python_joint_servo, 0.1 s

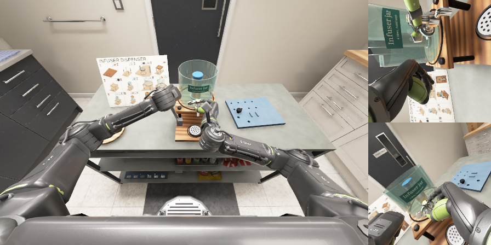R joints 43 31 -69 125 -22 -89 149, 516 -66 217, 78 53 -34, 57 -82 5, 11, tips 15 29 124, 15 66 125, 7 44 66, -10 42 58, -21 41 53. L joints 59 24 -65 105 14 -84 6, 576 84 180, 49 50 -71, -71 70 0, 0, tips 21 -44 80, 18 -47 124, 6 -44 74, -10 -40 66, -22 -39 60. Torso joints 461. Base. Head 0 52. Camera 99 0 604, 62 0 -78, 0 -100 0
right.servo_j([0.747, 0.537, -1.204, 2.177, -0.391, -1.559, 2.606])
right.gripper.move(0.011)
right.move_thumb(0.015, 0.029, 0.124)
right.move_index(0.015, 0.066, 0.125)
right.move_middle(0.007, 0.044, 0.066)
right.move_ring(-0.010, 0.042, 0.058)
right.move_little(-0.021, 0.041, 0.053)
left.servo_j([1.036, 0.410, -1.139, 1.825, 0.238, -1.459, 0.099])
left.gripper.move(0.000)
left.move_thumb(0.021, -0.044, 0.080)
left.move_index(0.018, -0.047, 0.124)
left.move_middle(0.006, -0.044, 0.074)
left.move_ring(-0.010, -0.040, 0.066)
left.move_little(-0.022, -0.039, 0.060)
torso.move(0.461)
base.move(0.000, 0.000, 0.000)
head.move(0.001, 0.899)

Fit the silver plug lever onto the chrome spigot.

right.servo_j([0.735, 0.539, -1.209, 2.169, -0.405, -1.548, 2.615])
right.gripper.move(0.000)
right.move_thumb(0.016, 0.034, 0.123)
right.move_index(0.016, 0.060, 0.124)
right.move_middle(0.006, 0.044, 0.066)
right.move_little(-0.022, 0.041, 0.053)
left.move_thumb(0.022, -0.044, 0.080)
left.move_index(0.017, -0.048, 0.125)
left.move_ring(-0.010, -0.040, 0.067)
head.move(0.000, 0.898)
